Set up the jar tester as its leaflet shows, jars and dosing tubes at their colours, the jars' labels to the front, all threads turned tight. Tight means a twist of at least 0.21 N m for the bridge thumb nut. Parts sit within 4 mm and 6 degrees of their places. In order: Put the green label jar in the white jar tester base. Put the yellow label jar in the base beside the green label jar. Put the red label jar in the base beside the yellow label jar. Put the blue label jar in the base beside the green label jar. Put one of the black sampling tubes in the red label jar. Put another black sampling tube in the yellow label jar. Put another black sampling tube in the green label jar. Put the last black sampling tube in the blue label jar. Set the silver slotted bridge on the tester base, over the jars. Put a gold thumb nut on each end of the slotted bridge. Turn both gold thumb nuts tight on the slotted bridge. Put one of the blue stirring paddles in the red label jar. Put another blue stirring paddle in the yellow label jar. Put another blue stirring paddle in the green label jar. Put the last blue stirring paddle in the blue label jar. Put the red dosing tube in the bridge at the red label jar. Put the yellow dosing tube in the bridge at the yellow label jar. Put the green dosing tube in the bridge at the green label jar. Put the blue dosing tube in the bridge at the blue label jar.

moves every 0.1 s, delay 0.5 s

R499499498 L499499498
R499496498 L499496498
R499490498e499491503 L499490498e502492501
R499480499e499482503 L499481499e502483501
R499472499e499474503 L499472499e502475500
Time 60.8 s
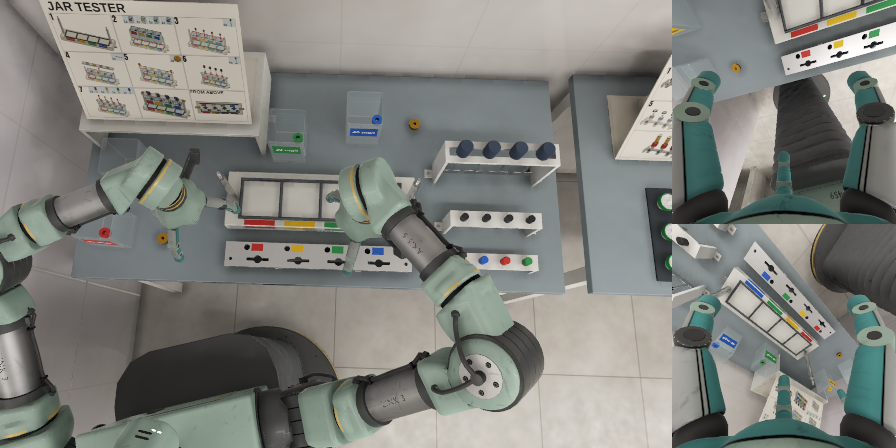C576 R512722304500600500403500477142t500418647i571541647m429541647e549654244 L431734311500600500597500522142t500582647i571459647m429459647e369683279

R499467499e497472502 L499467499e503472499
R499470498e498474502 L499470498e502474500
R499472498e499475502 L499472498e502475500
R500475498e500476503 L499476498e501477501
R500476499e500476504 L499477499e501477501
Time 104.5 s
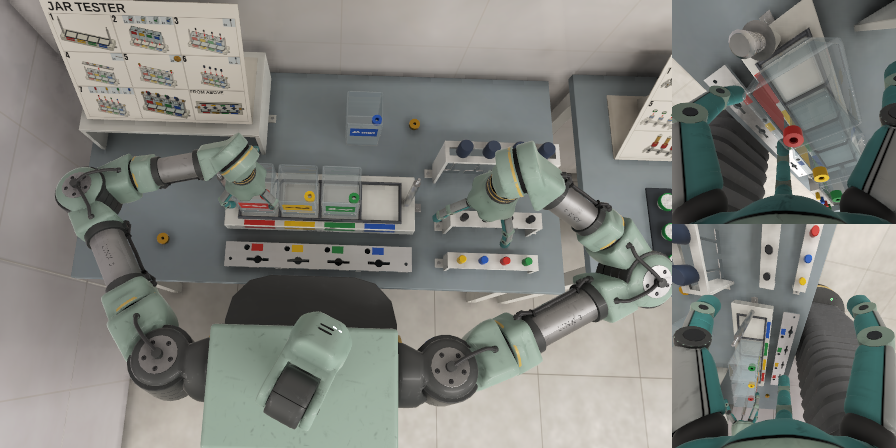C576 R573738316500600500463500407142t500418647i571541647m429541647e626702278 L452777338499600501503499600127t500606632i547472646m455472647e385719317

hold
Li499501500
R499499499 Li500500499m501500501
Rt500487494i498499500m502499500 Li502499498m501498502
Rt500478487i493496502m507496502 Li503498497m501497502
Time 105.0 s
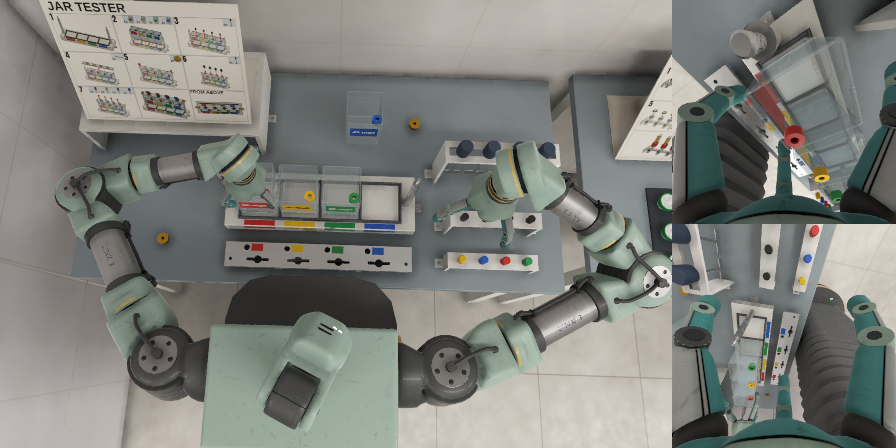C576 R573737316500600500463500407142t500418647i571541647m429541647e626702278 L452777338499600501503499600124t500606632i544475647m455475646e385719317

Ri493496502m507496502 Li504497497m501497502
Ri492495502m508495502 Li504498498m500499500
Ri493496501m507496501 Li503499500m500501499
Rt500499499i494497501m506497501 Li500501502
Ri495497500m505497500 Li498502502m499502499
Ri495497500m505497500 Li497502502m499502499
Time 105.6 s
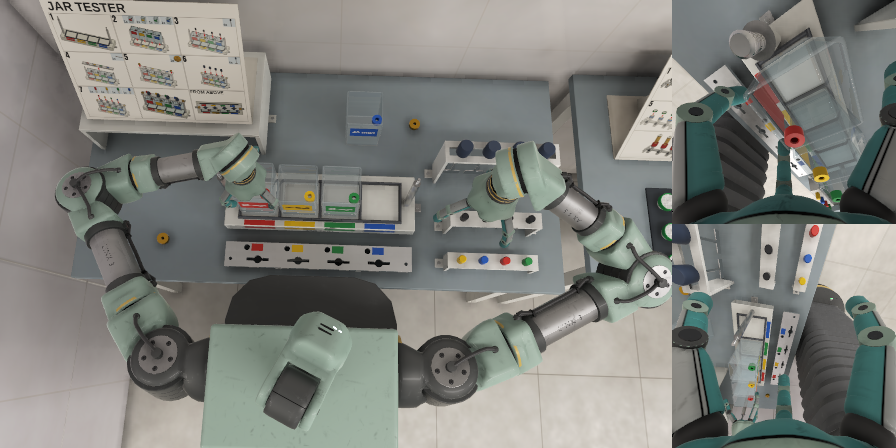C576 R573737316500600500463500407142t500403639i567539648m433539648e626702278 L452777338499600501503499600125t500606632i545473645m455473648e385719317

Ri495497500m505497500 Lm499503499
Ri495497499m505497499 Li497501501m499504499
Ri495497499m505497499 Lt500499501
Ri495497499m505497499 Li499501500m499503500
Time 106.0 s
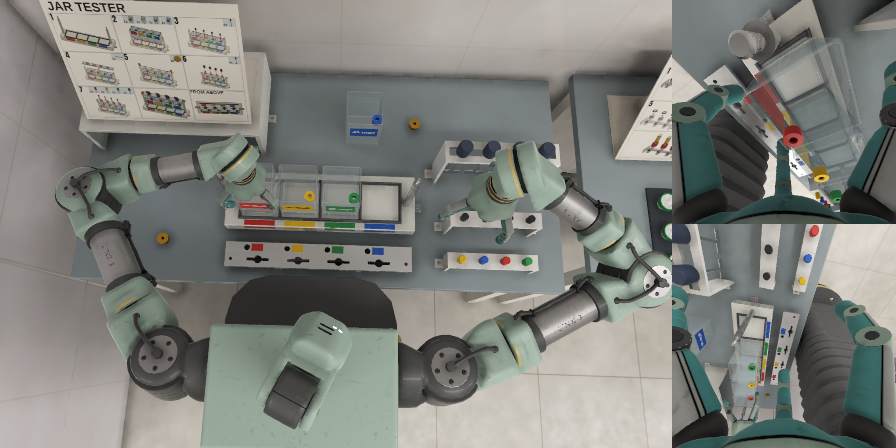C576 R573737316500600500463500407142t500396634i560534649m440534649e626702278 L452777338499600501503499600128t500606632i549472645m455472647e385719317

Ri495497499m505497499 Lm500501501
Ri495497498m505497498 Li501500500m500499502
R495502505501499500500t500499500 L497492499t500501500m501498502
R486508517501497500500i498499499m502499499 L493479497m501497502
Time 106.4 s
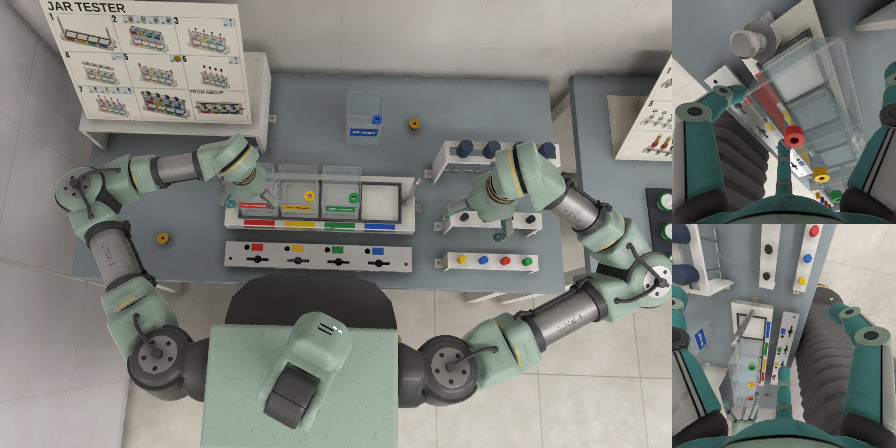C576 R573737316500600500463500407134t500396634i553530649m447530649e626702278 L452777338499600501503499600125t500606632i545474647m454475646e385719317

R475515531500495500500t500499499 L481469492t500501499
R465521544500494500500t500499499 L460469484m501500499
R460525551500493500500 L442473477
R457527554501492500500 L432472473499500499500t500499500m500502498
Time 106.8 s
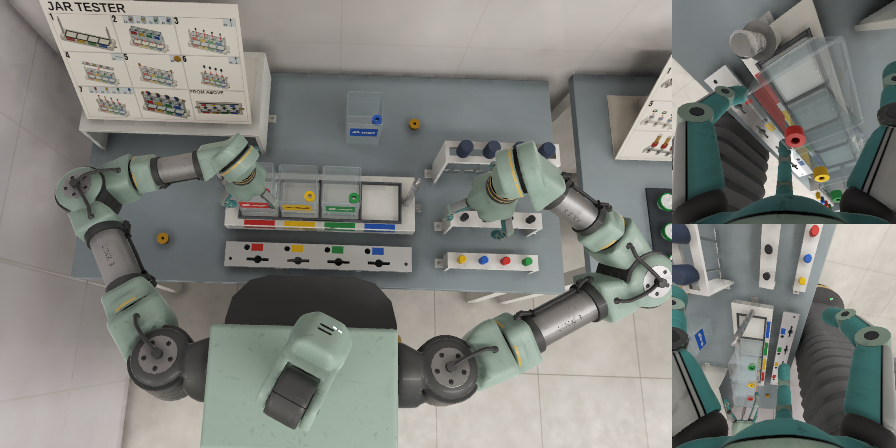C576 R573737316500600500463500407125t500396633i546527647m454527647e626702278 L452777338499600501503499600124t500606633i545474647m454474647e385719317

R457527553501492500500t500499500 L432469472m499501499
R459527553501492500500 L433466472
R460527554501493500500 L434466473
R461527555501492500500 L435467473499499501500
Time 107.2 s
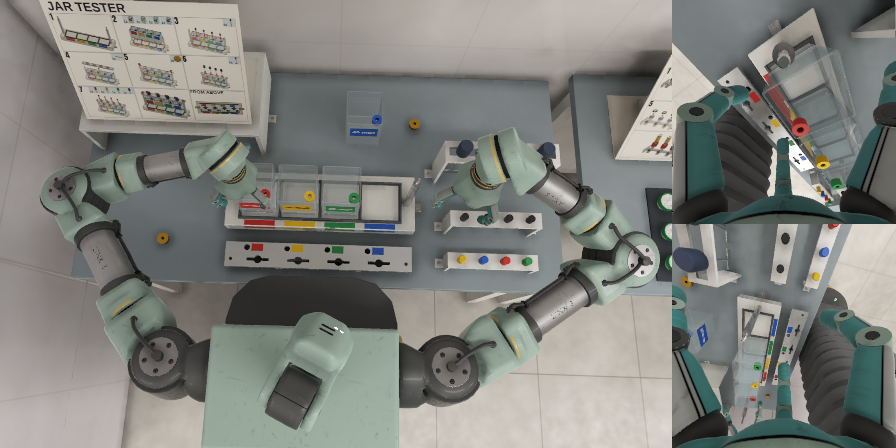C576 R564743328500600500469500405124t500395633i545526646m455526646e617706293 L443768335499600502503498600125t500607632i545474647m455472648e374712309

R460527555501492500500 L439469475
R460527555502492500500 L447473478
R460527554502493500500 L462480484499500500500
R460527555502493500500 L480489491
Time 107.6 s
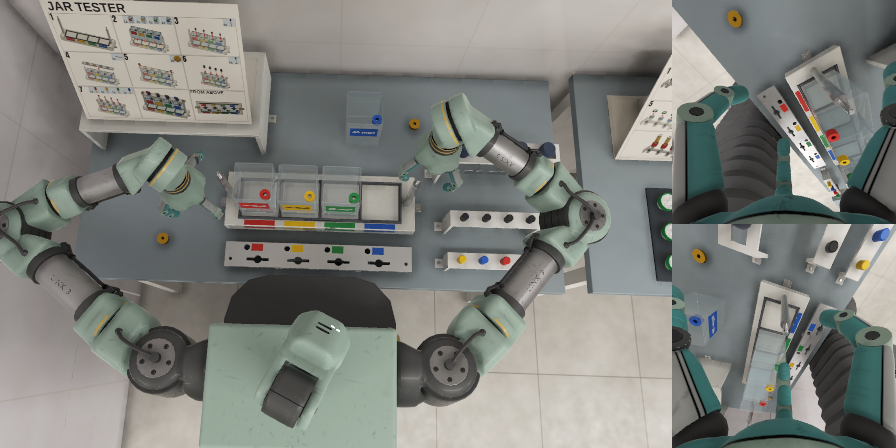C576 R548754348500600499478499402125t500393632i545526646m455526646e601711309 L418757325500600501503499600124t500606632i545474647m455474647e355703287

R463525551501493500500
R469522544501494501500
R479515531502495501500
R489507516
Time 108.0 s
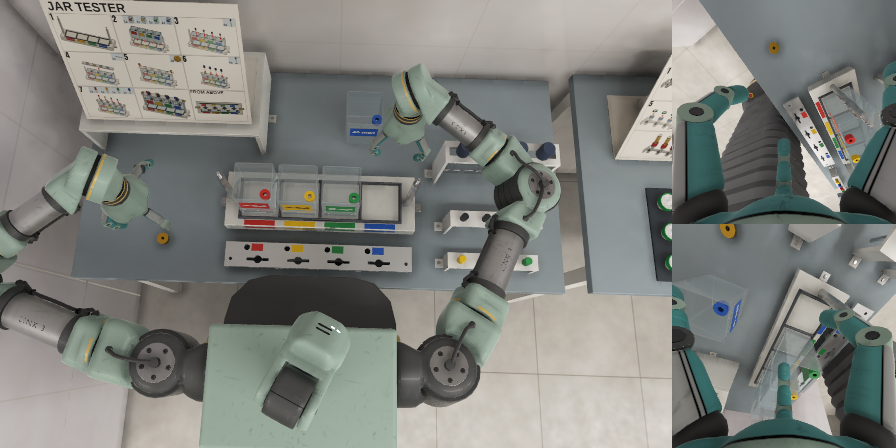C576 R534764369500600499488499401125t500393632i545526646m455526646e581714321 L396746317500600501502499600124t500606632i545474647m455474647e346698266

hold
hold
hold
hold
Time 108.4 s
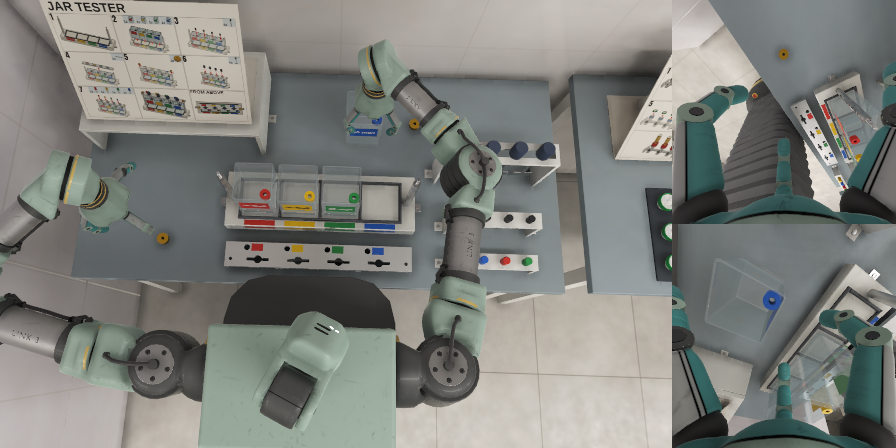C576 R521773385500600499496499400125t500393632i545526646m455526646e562715328 L393745315500600500502500600124t500606632i545474647m455474647e346698264

hold
hold
R502498498
L502498499
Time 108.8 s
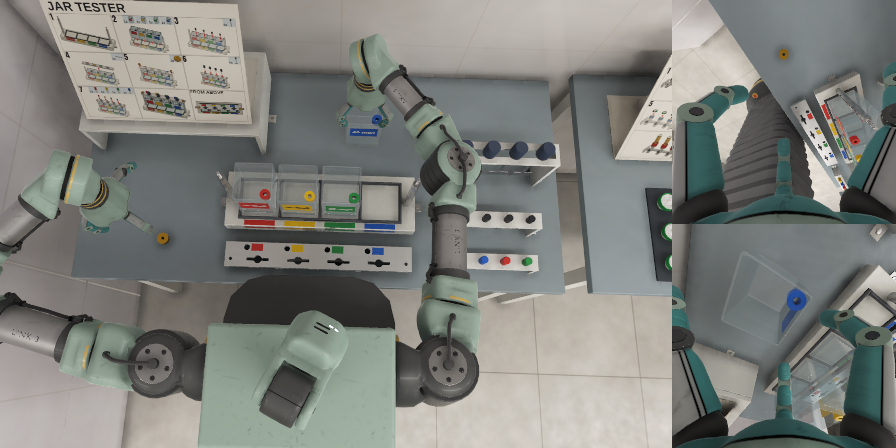C576 R518775390500600500498500400125t500393632i545526646m455526646e555715329 L393745315500600500502500600124t500606632i545474647m455474647e346698265

hold
hold
R501499499
hold
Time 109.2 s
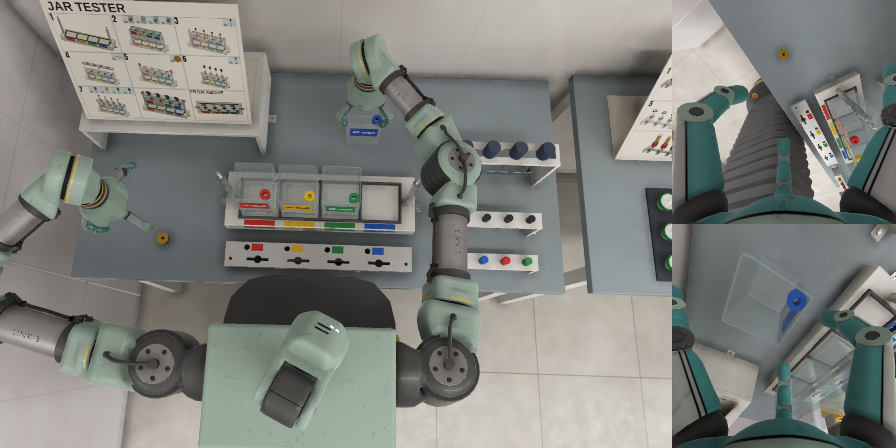C576 R518775390500600501498501400125t500393632i545526646m455526646e555715329 L393745315500600500502500600124t500606632i545474647m455474647e346698265

hold
R503502498
R505507499499501500500
R506516499
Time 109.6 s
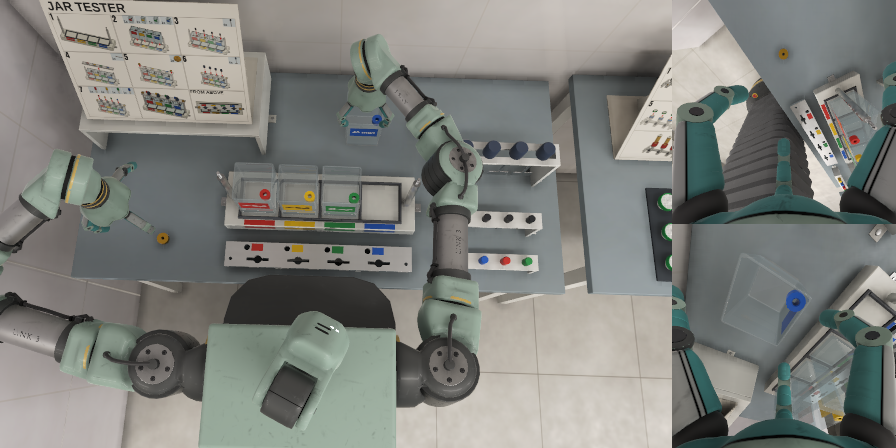C576 R519775390500600501498501400125t500393632i545526646m455526646e556715329 L393745316500600500502500600124t500606632i545474647m455474647e346698265

R503522499
R502527498
R501526498
R502518498
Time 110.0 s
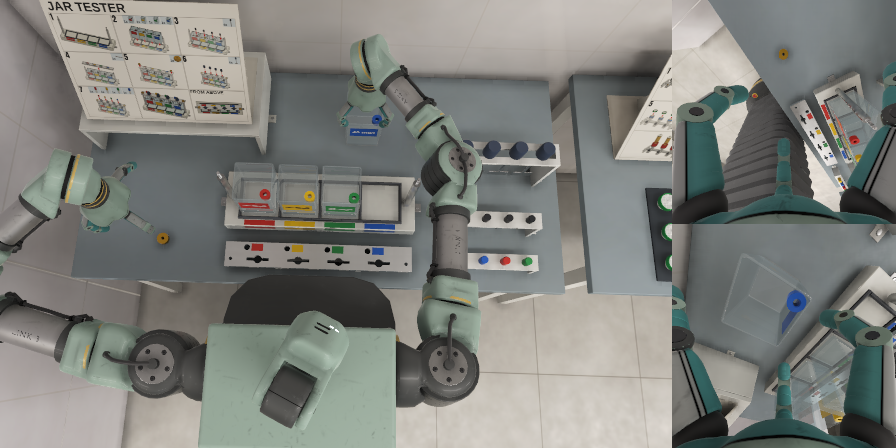C576 R519776390500600500498500400125t500393632i545526646m455526646e556716328 L393745316500600500502500600124t500606632i545474647m455474647e346698265

R501508498501500500500
hold
hold
hold
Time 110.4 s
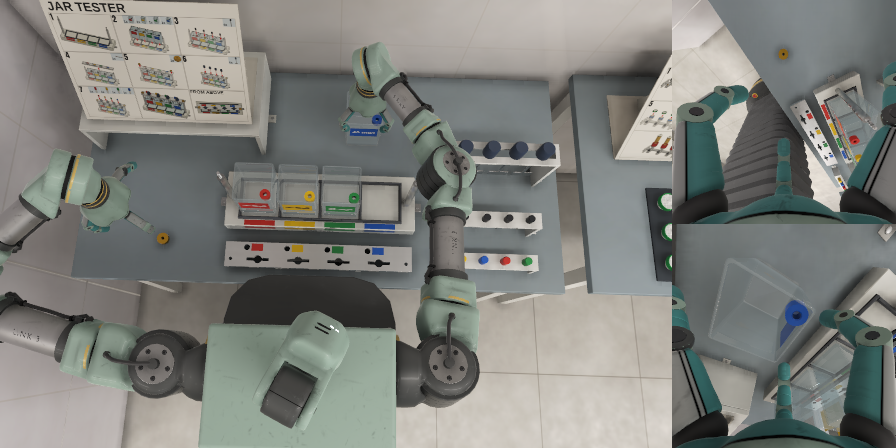C576 R520784390500600499497499400125t500393632i545526646m455526646e554719328 L393745316500600500502500600124t500606632i545474647m455474647e346698265

hold
Rt500522513i487493500m513493500
Rt500517511
Rt500515509i488493500m512493500
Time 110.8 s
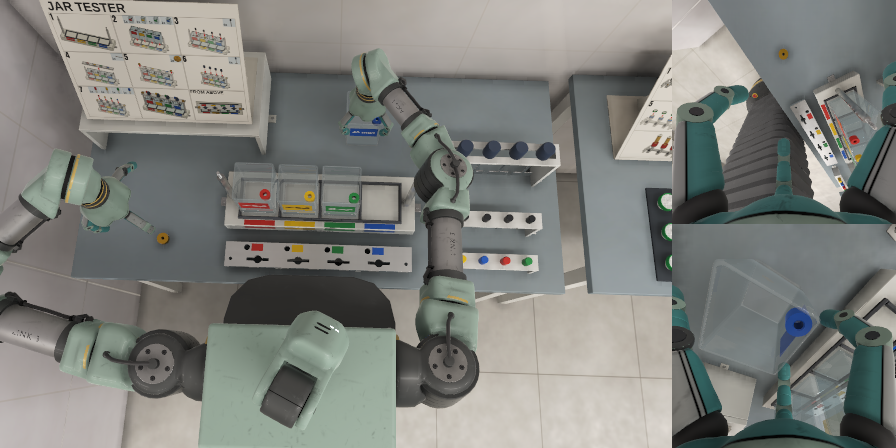C576 R520788390500600500497500400125t500393632i545526646m455526646e553722327 L393745316500600500502500600124t500606632i545474647m455474647e346698265

Rt500509504i492495500m508495500
Ri490493499m511492499
Rt500511504i489491499m511491499
Rt500515506i489489498m511489498
Rt500518506i489487496m512486496
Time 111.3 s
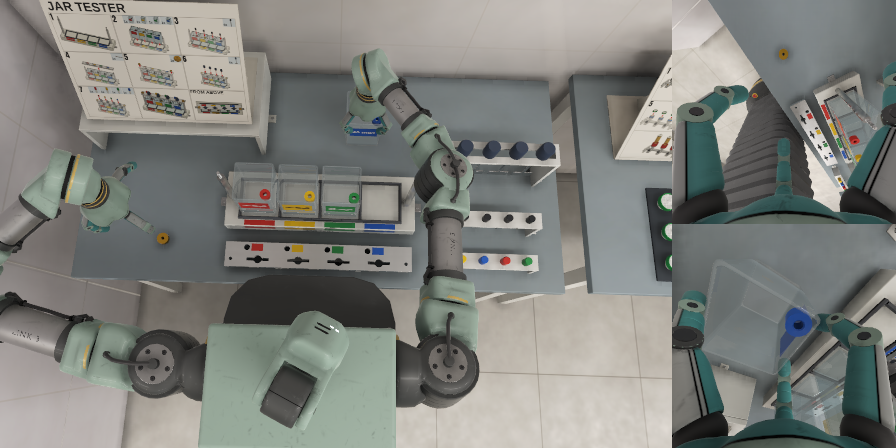C576 R520788390500600500497500400099t500408642i535521647m465521647e553722327 L393745316500600500502500600124t500606632i545474647m455474647e346698265

Ri488484495m512484495
Ri489483495m511483495
hold
hold
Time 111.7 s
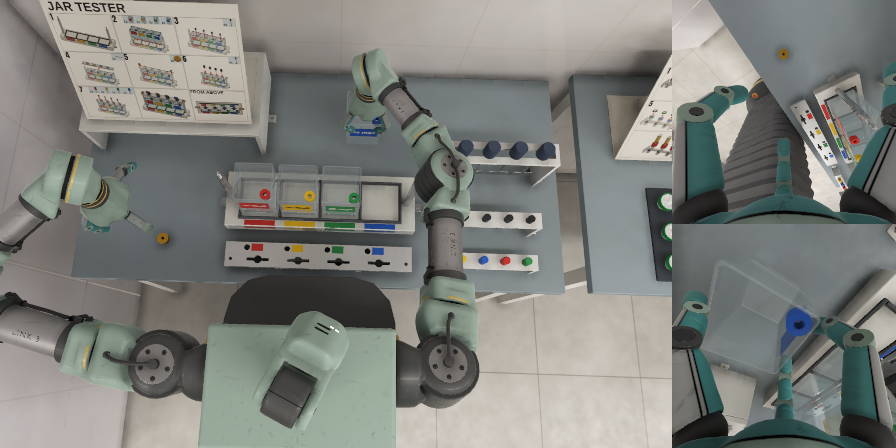C576 R520787390500600500497500400094t500409642i531520648m469520648e553722327 L393745315500600500502500600124t500606632i545474647m455474647e346698265

hold
R501489499
R501479499
R501471499
R501470499
R501479498
hold
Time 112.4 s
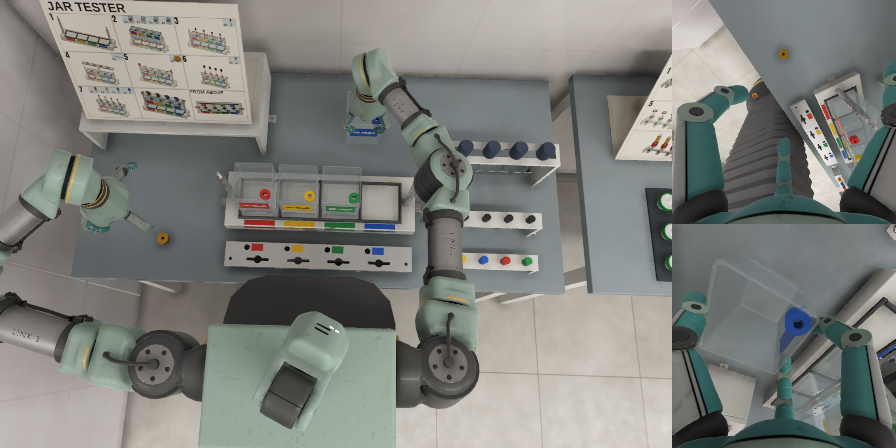C576 R520787390500600499497499400093t500409641i531519648m469519648e553722327 L393745315500600500502500600124t500606632i545474647m455474647e346698265

hold
hold
R500479498 L501499499
R501460496
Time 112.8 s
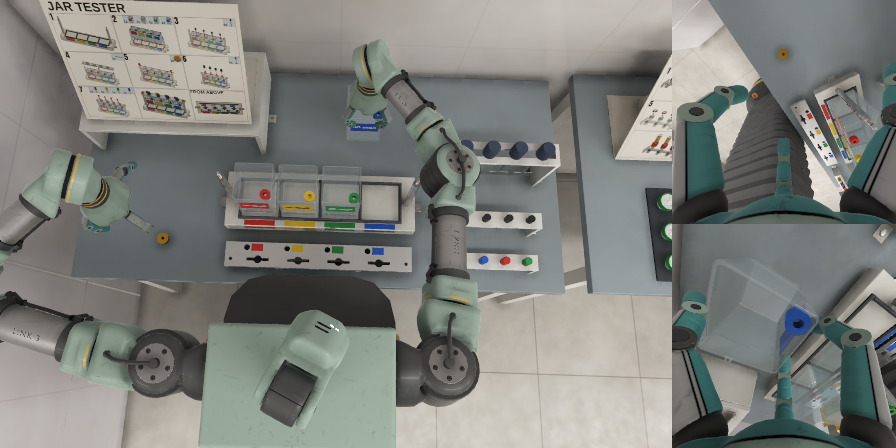C576 R520779390500600500497500400093t500409641i531519648m469519648e555718328 L393745316500600500502500600124t500606632i545474647m455474647e346698265

R502440489
R504435477
R506436462
R508444449
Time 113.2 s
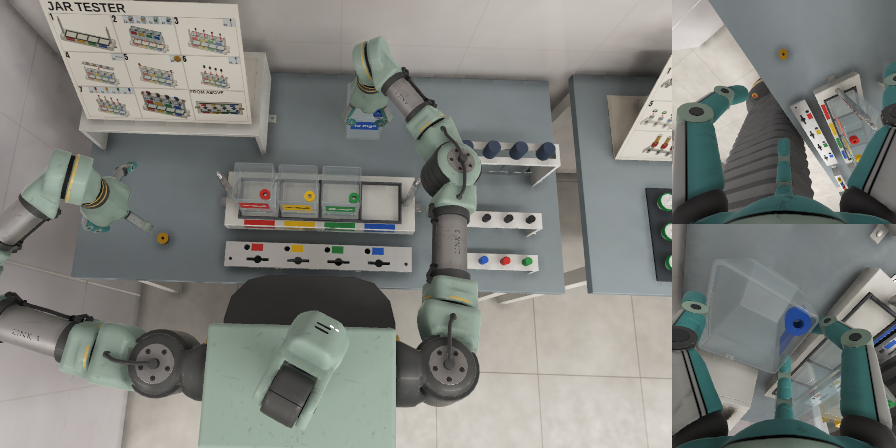C576 R520778390500600500497500400093t500409641i531519648m469519648e555716328 L393745316500600500502500600124t500606632i545474647m455474647e346698265

R509453439
R510459434
R511464431e536491485
R512470430e533493484
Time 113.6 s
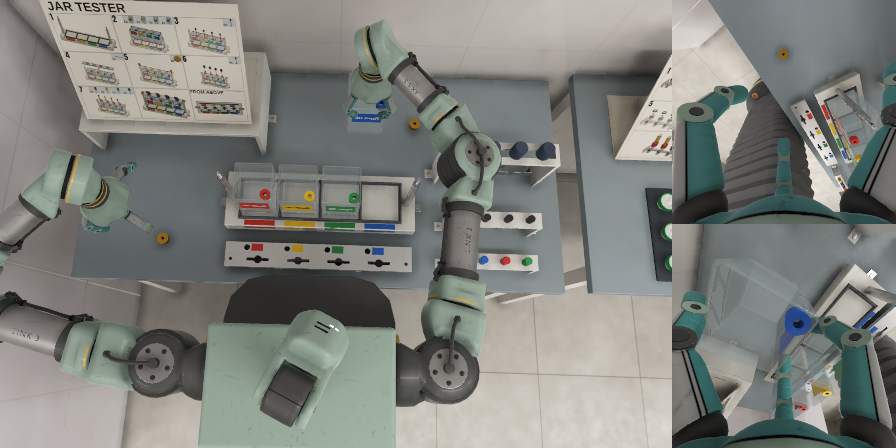C576 R521755383500600501497501400093t500409641i531518648m469519648e565703328 L393745316500600500502500600124t500606632i545474647m455474647e346698265

R514484430e533503483
R516500433e531511483
R514515448499500500500e523521486
R510527465
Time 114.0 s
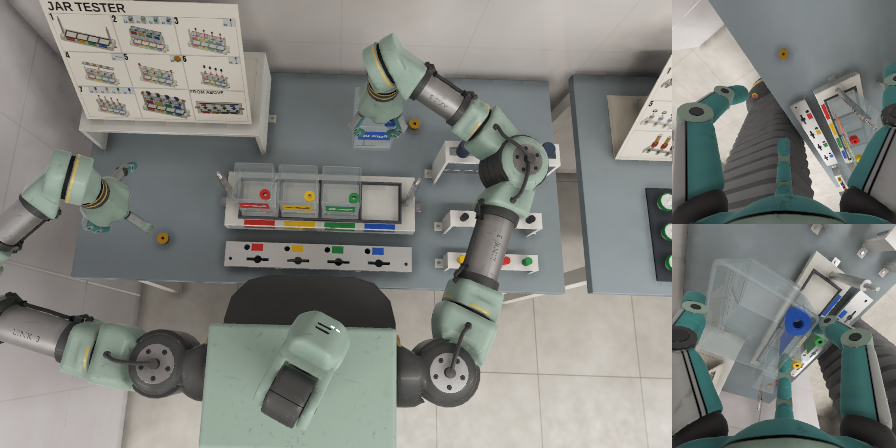C576 R523741364500600501497501400093t500409641i531518648m469519648e578697324 L393745316500600500502500600124t500606632i545474647m455474647e346698265

R505535482
R502538493
R500539498
R500539499
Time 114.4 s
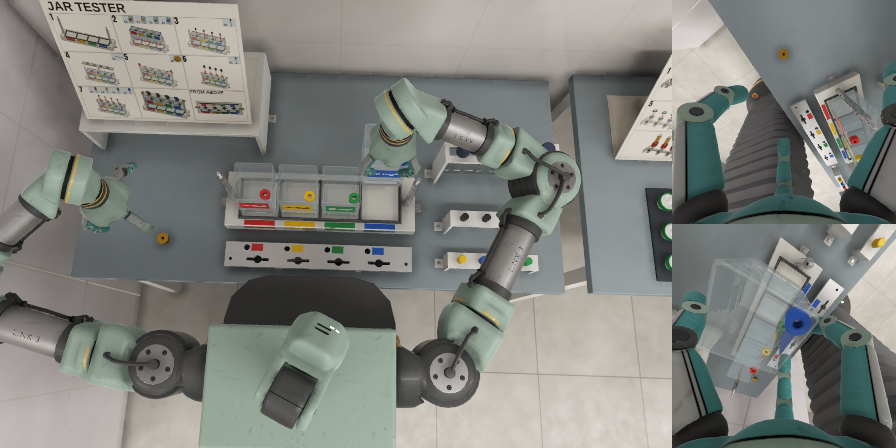C576 R529738338500600501497501400093t500409641i531519648m469519648e593699316 L393745315500600500502500600124t500606632i545474647m455474647e346698265

R501539498
R501538498
R501537498
R501532499
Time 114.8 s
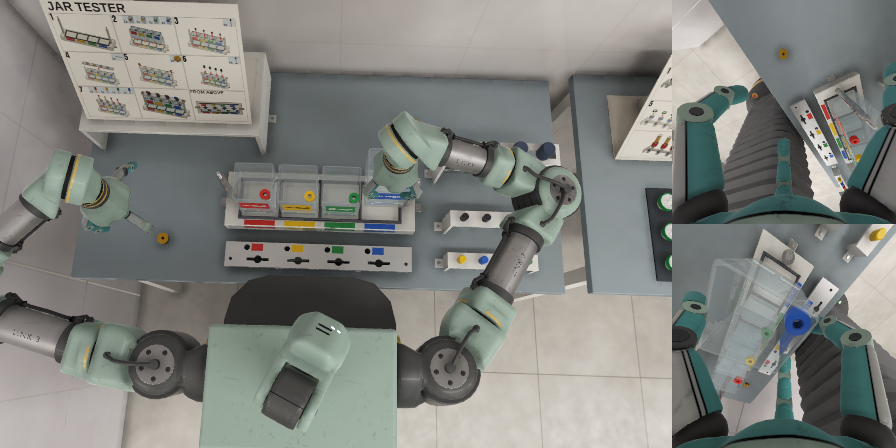C576 R530750333500600500497500400093t500409641i531519648m469519648e595707314 L393745316500600500502500600124t500606632i545474647m455474647e346698265

R501521499
hold
hold
R501498499501500500500
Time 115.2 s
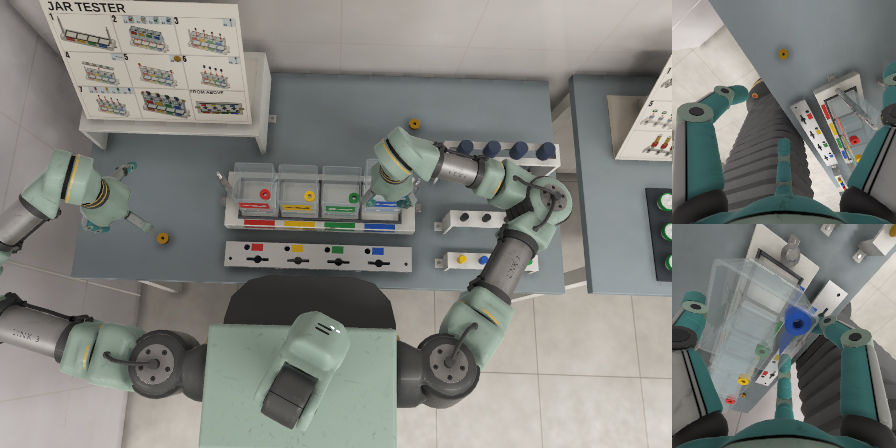C576 R530765333500600500497500400093t500409641i531519648m469519648e595717312 L393745316500600500502500600124t500606632i545474647m455474647e346698265

hold
hold
R502501499
R503503500500500500500
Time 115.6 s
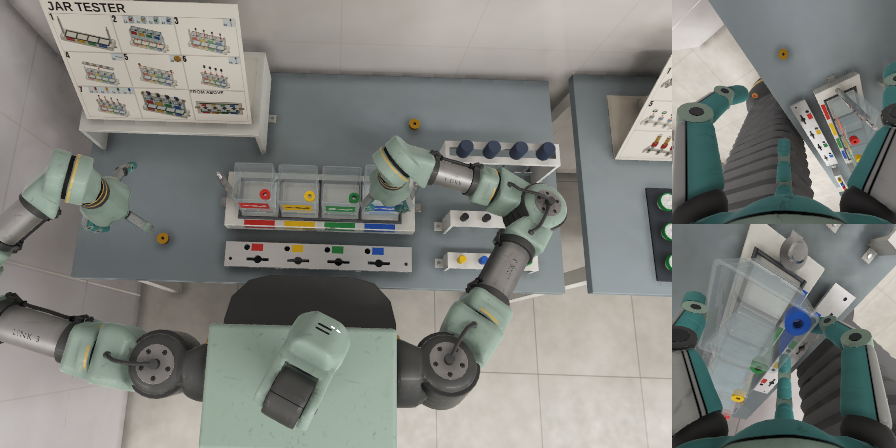C576 R530772333500600500497500400093t500409641i531518648m469519648e595723310 L393745316500600500502500600124t500606632i545474647m455474647e346698265

R503506500
R502507500
R501509499500500500500
R501510499
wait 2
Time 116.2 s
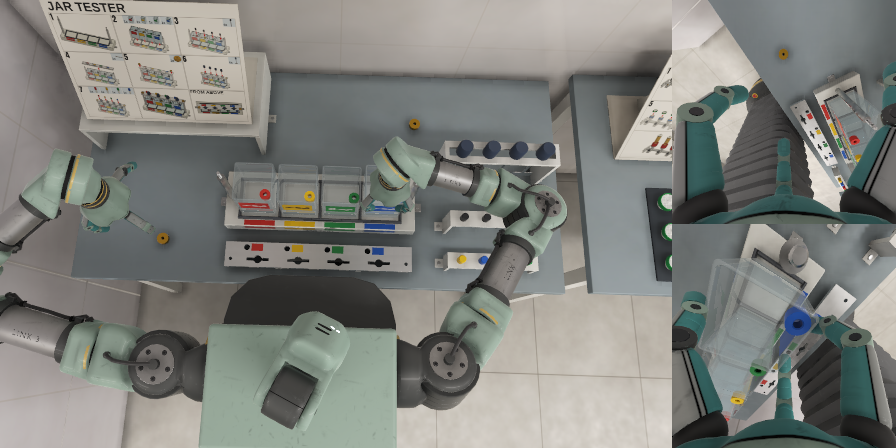C576 R530773334500600500497500400093t500409641i531518648m469519648e596723310 L393745316500600500502500600124t500606632i545474647m455474647e346698265

R501499499
hold
hold
Rt500491495i514508500m486508500
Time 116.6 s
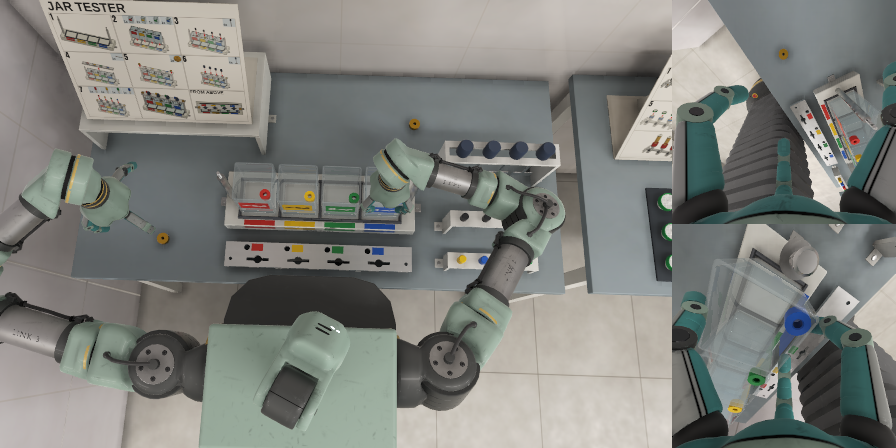C576 R531777334500600499497499400093t500408641i531518648m469519648e596726309 L393745316500600500502500600124t500606632i545474647m455474647e346698265

Rt500484490i516509501m484509501
Rt500484490i517509501m483509501
R501500498500500500500t500487491i514508499m486508499
Ri504502498m496502498
Rt500496497i499499498m501499498
Rt500501501i496498499m504498499
Rt500503503
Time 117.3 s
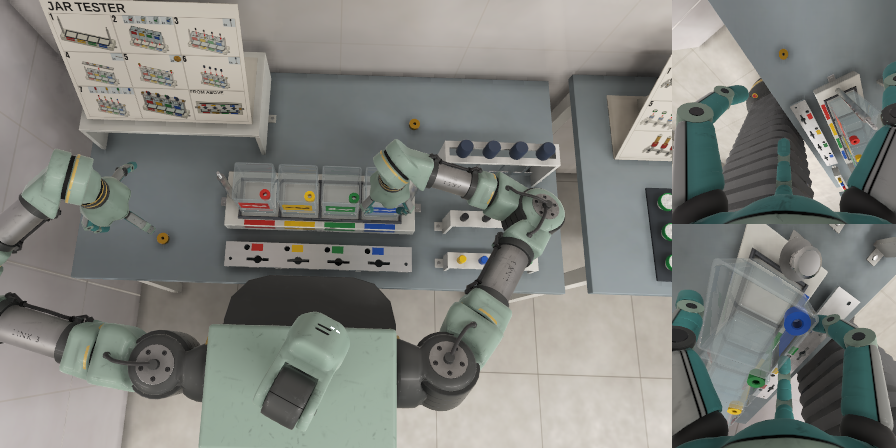C576 R531777334500600499497499400109t500402637i538522648m462522648e596726309 L393745316500600500502500600124t500606632i545474647m455474647e346698265

Rt500504503m502499500
Rt500504502i499499500m501499500
Rt500502501
Rt500502501
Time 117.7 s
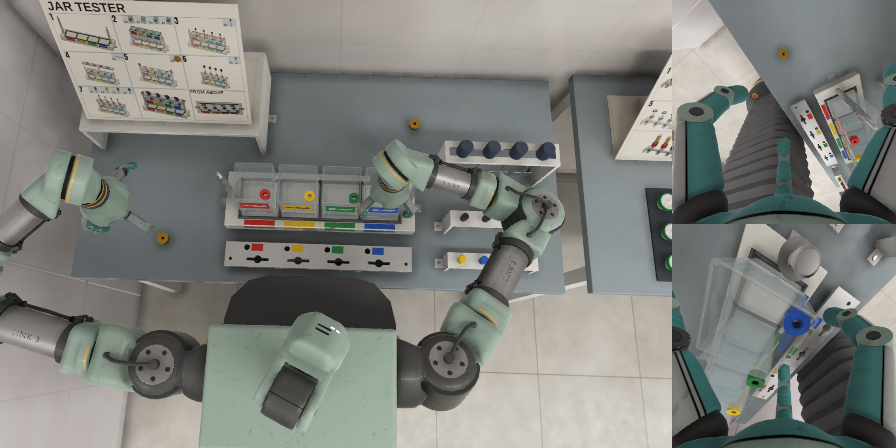C576 R531778334500600499497499400132t500388628i547527647m452528647e596726309 L393745316500600500502500600124t500606632i545474647m455474647e346698265

Rt500502501
R501496499t500501501
R502485496
R506474490
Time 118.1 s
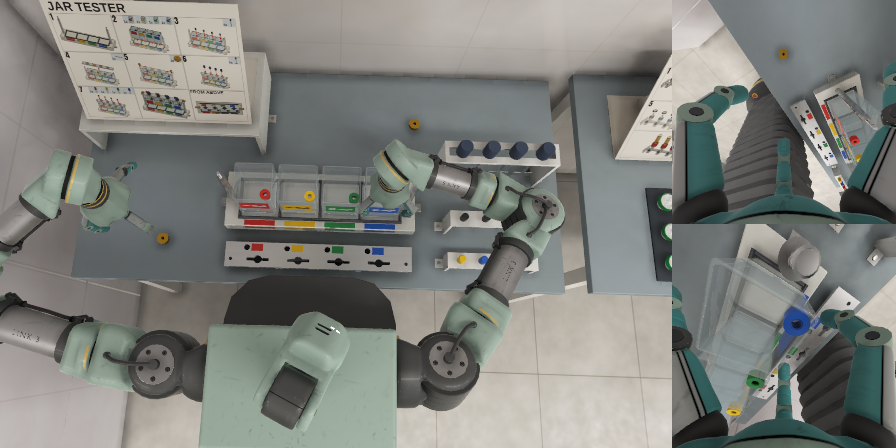C576 R531778334500600499497499400125t500394632i546526647m454526647e596726309 L393745316500600500502500600124t500606632i545474647m455474647e346698265

R517474472t500499500
R526482458e530495477
R523491463t500499499e524500479
Re512502489
hold
R500500500t500501500
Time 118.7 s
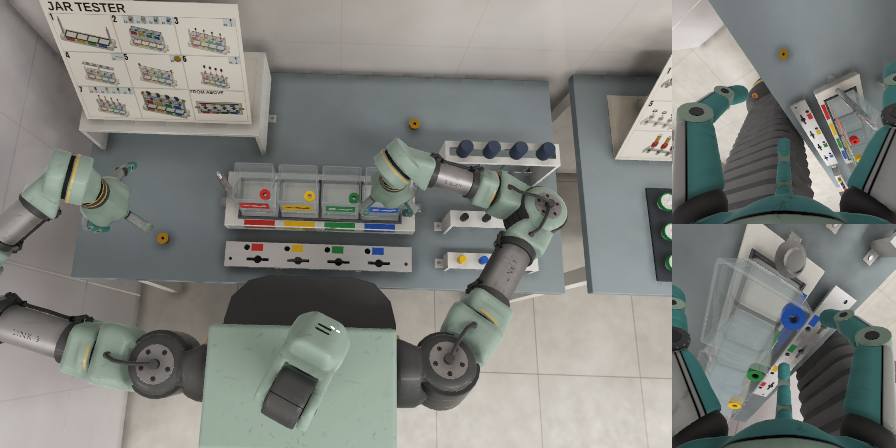C576 R531774332500600500497500400125t500394633i545526647m454526647e597723309 L393745316500600500502500600124t500606632i545474647m455474647e346698265

hold
hold
hold
R523497485t500528514i493496500m507496500
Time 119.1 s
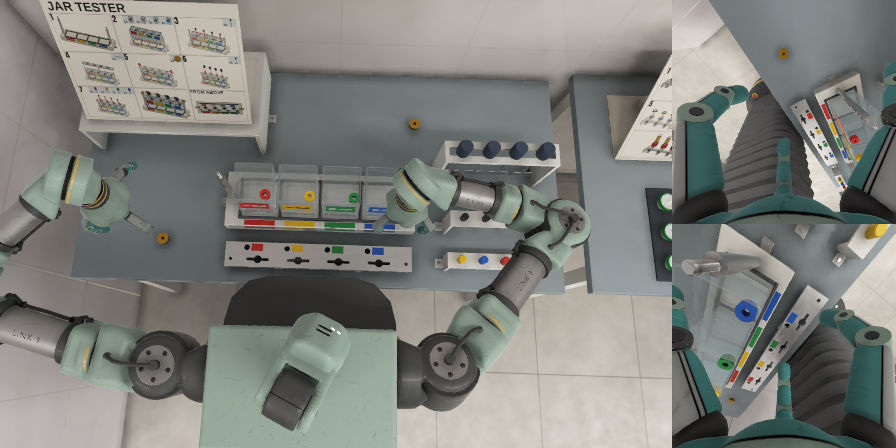C576 R539769321500600500497500400125t500393632i545526647m454526647e605722303 L393745315500600500502500600124t500606632i545474647m455474647e346698265

R546497475t500538514i490494500m510494500
R565502478t500534511i490494500m510494500
R569508492t500521503i490494500m510494500
R566517512t500513501i489494500m511494500
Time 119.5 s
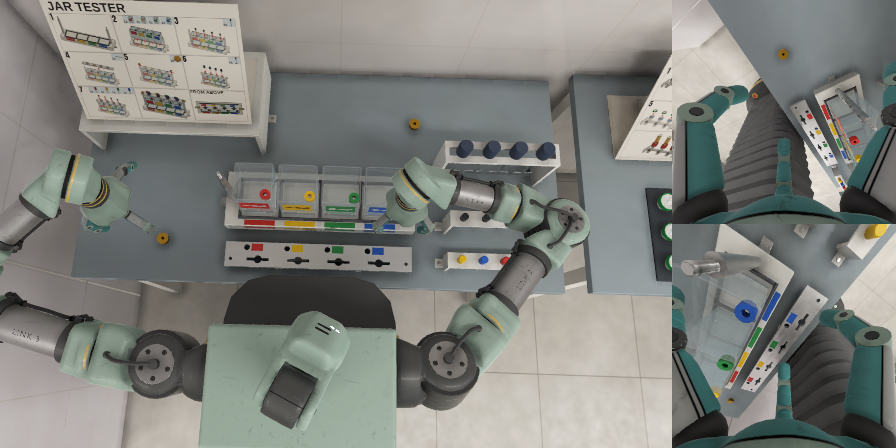C576 R538769321500600499497499400124t500394632i545526647m454526647e605722303 L393745316500600500502500600124t500606632i545474647m455474647e346698265

R560522527501500500500t500512500i489494500m511494500
R551525534t500513500i489494500m511494500
R543526530t500514500i495497500m505497500
R528526520t500512500i496497500m504497500
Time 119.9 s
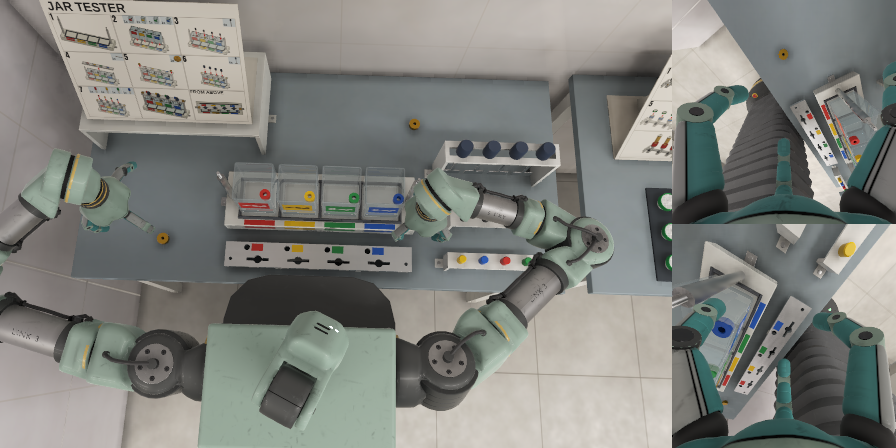C576 R551769315500600500497500400090t500428646i537521647m462522647e616719291 L393745316500600500502500600124t500606632i545474647m455474647e346698265

R516527510t500512500
R505527503t500512500i498499500m502499500
R501525500t500512500
R499516499t500513500
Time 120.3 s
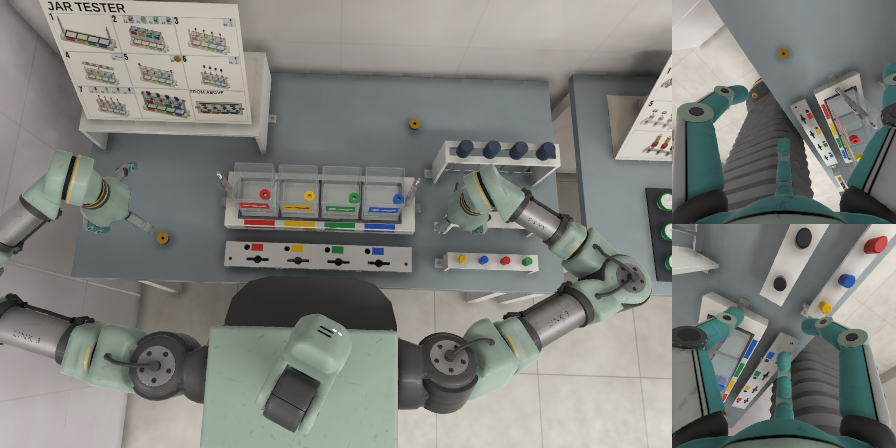C576 R575778324500600500497500400057t500446647i524514647m476514647e625717274 L393745316500600500502500600124t500606632i545474647m455474647e346698265

R500507499t500507500i499500500m501499500
Rt500503499i494497498m506497498
Rt500504500i500500499m500500499
Rt500504499i497498499m503498499
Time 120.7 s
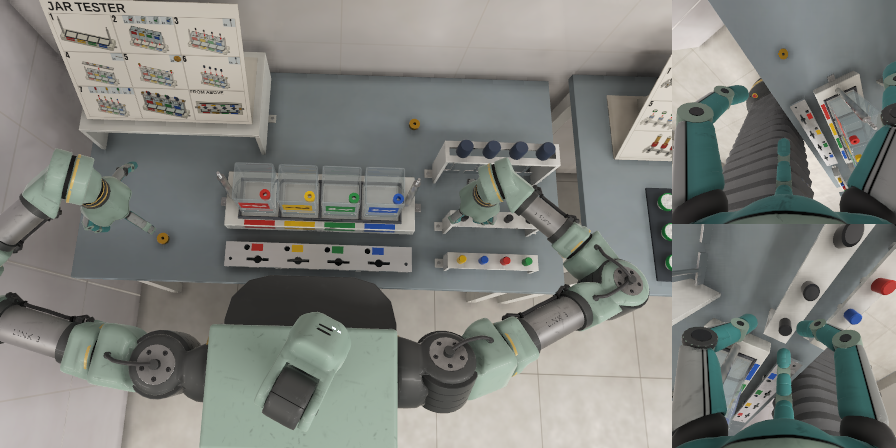C576 R581788328500600500497500400043t500462647i522512647m478512647e625721274 L393745315500600500502500600124t500606632i545474647m455474647e346698265

Rt500503500i499499501m501499501
Rt500505500i498498501m503498501
R501499499i497498501m503498501
Rt500504500i496498500m504498500
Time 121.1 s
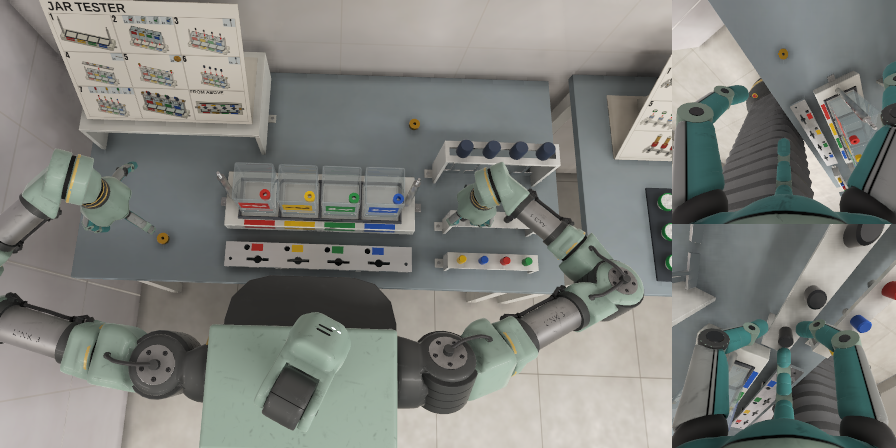C576 R581791328500600500497500400035t500471647i520512647m480512647e625722274 L393745316500600500502500600124t500606632i545474647m455474647e346698265

Rt500505500i495498500m505497500
Rt500505500i495497500m505497500
Rt500505500i495497500m505497500
Rt500505500i500500499m501500499
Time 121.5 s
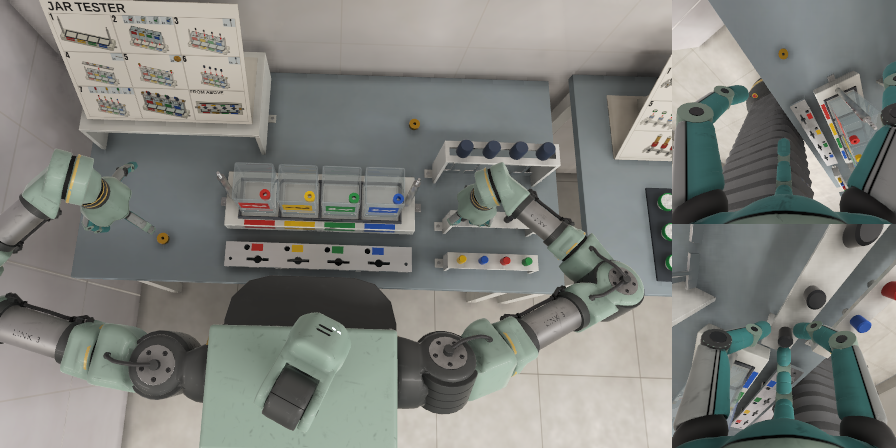C576 R581791328500600500497500400027t500476646i518510647m483510647e625722274 L393745316500600500502500600124t500606632i545474647m455474647e346698265

R500499499t500505500
Rt500501500i497499499m503499499
Rt500504498i490494496m510494496
Rt500508495i484490492m516490492
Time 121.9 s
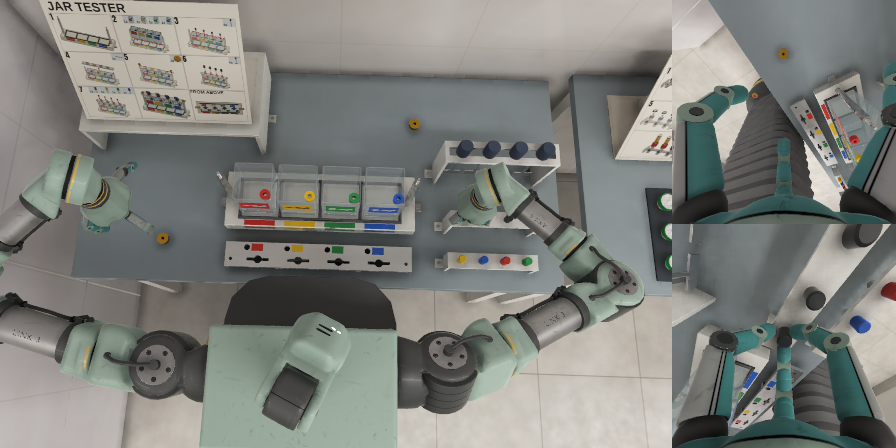C576 R582791328500600500497500400017t500482647i514508647m486507648e625722274 L393745315500600500502500600124t500606632i545474647m455474647e346698265

R500496499t500512493i480489488m519489488
R500481499i481490489m518490489
R500462499
R500444499
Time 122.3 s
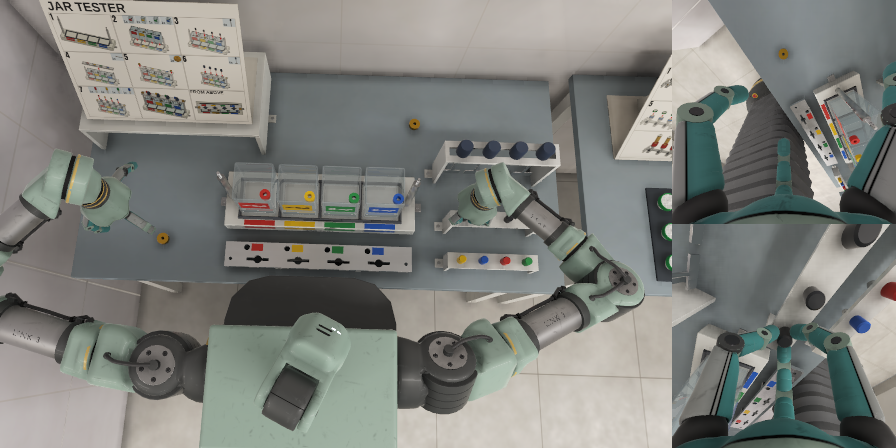C576 R582791328500600500497500400015t500485647i514508647m487508647e625722274 L393745316500600500502500600124t500606632i545474647m455474647e346698265

R499436499
R496433500
R488435500
R470443501
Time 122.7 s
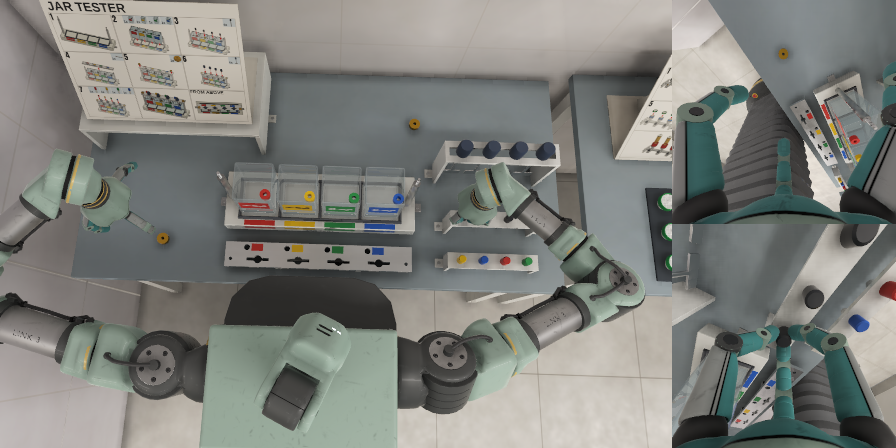C576 R582789328500600500497500400012t500485646i513507647m488506647e625721274 L393745315500600500502500600124t500606632i545474647m455474647e346698265

R451453502
R434467504
R426476505
R422481504
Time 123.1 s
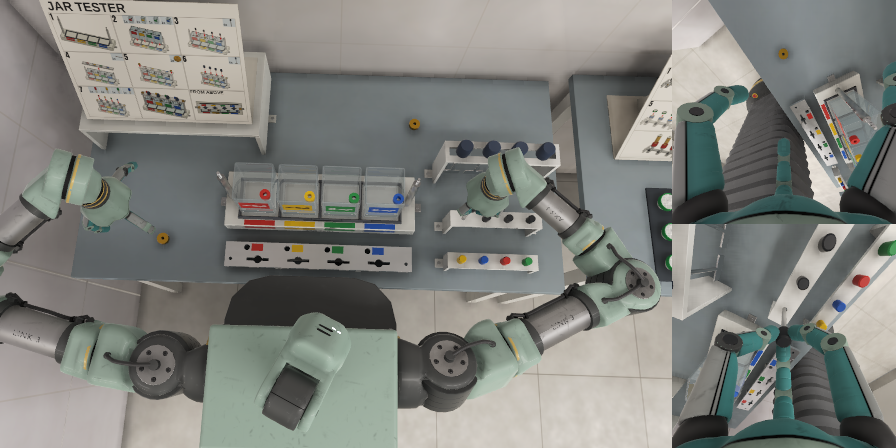C576 R581765328500600501497501400012t500485646i512507647m488506647e626710275 L393745315500600500502500600124t500606632i545474647m455474647e346698265

R422482503
R422481503
R423481502m518492490e436487551
R423482502e432486545
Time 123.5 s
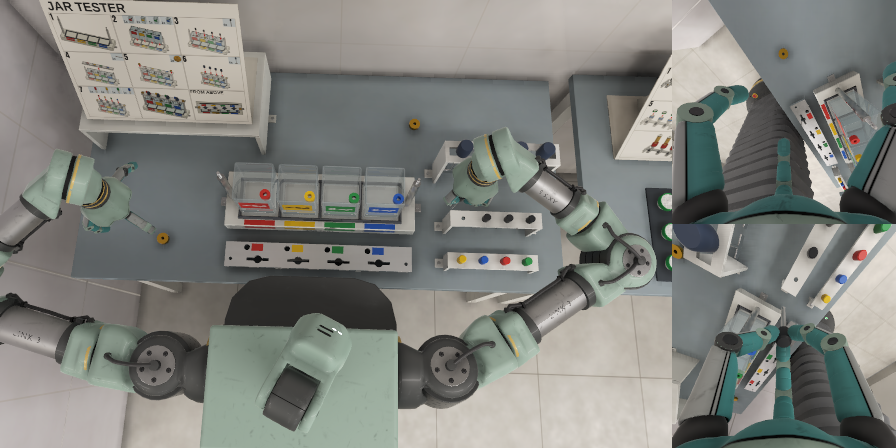C576 R566750329500600501497501400012t500485646i512507647m488506647e620707287 L393745315500600500502500600124t500606632i545474647m455474647e346698265

R422484502
R421489503e426487532 Le502498502
R421495504
R422502505
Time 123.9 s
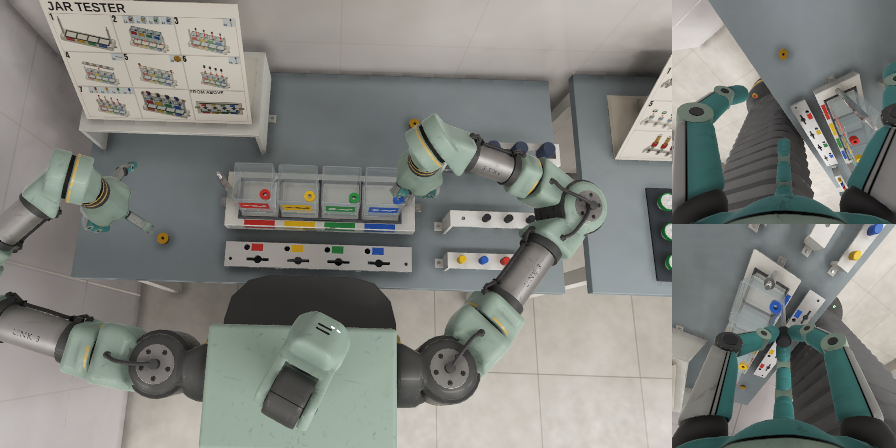C576 R534743331501600500497500400012t500485646i512507647m488506647e595704315 L393745316500600500502500600124t500606632i545474647m455474647e346698265

R423508505
R424513506
R426515506
R436516505
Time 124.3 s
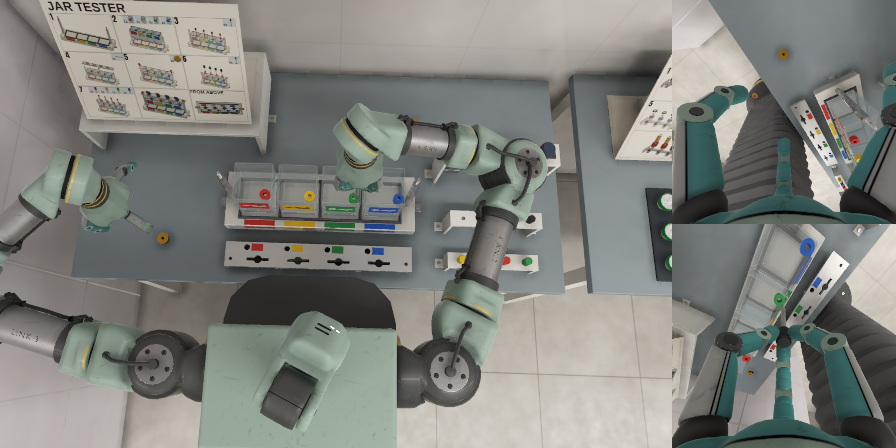C576 R508738332501600500497500400012t500485646i512507647m488506647e575699325 L393745316500600500502500600124t500606632i545474647m455474647e346697265

R451516503
R472511502
hold
hold
